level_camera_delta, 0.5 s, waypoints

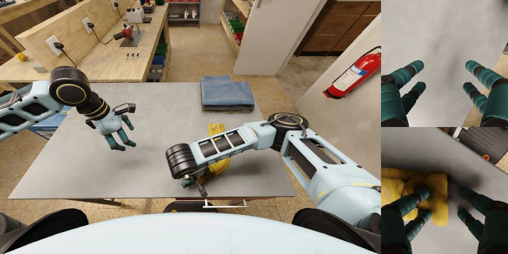R 17 521 136, 18 98 11, -84 21 -50, 40, tips 19 -28 131, 19 28 131, -19 28 131, -19 -28 131. L -228 395 231, 14 99 0, 34 -5 -94, 58, tips 19 37 131, 19 -37 131, -19 -37 131, -19 38 131. Base. Head 0 55. Camera 661, 0 82 57, 100 0 0

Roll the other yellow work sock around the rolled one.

R506501504500500500501t500500500i500500500m500500500r500500500 L500500500500500500499t500501499i500499500m500499499r500500500 B500500500
